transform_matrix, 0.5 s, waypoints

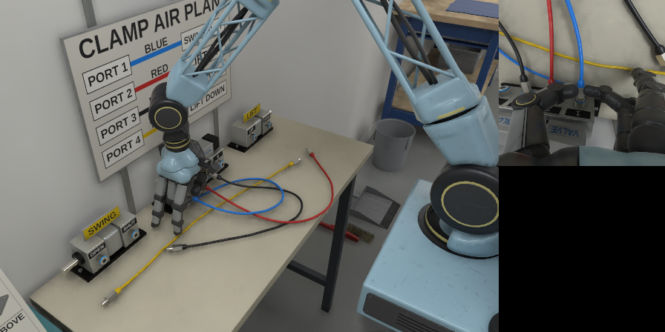R 652 110 40, -1 -13 -99, -1 99 -13, 6, tips 0 -17 158, 30 94 176, 0 12 161, -30 105 172. Camera 90 716 726, 44 -68 -58, -84 -54 0
matrix: -1.000 -0.005 -0.014 0.652 -0.003 0.992 -0.130 0.110 0.014 -0.129 -0.991 0.040; gripper: 0.006; thumb: 0.000 -0.017 0.158; index: 0.030 0.094 0.176; middle: 0.000 0.012 0.161; ring: -0.030 0.105 0.172

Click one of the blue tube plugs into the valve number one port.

matrix: -1.000 -0.003 -0.011 0.664 -0.001 0.992 -0.129 0.110 0.011 -0.129 -0.992 0.041; gripper: 0.000; thumb: 0.000 -0.003 0.150; middle: 0.000 -0.013 0.143; ring: -0.030 0.108 0.170
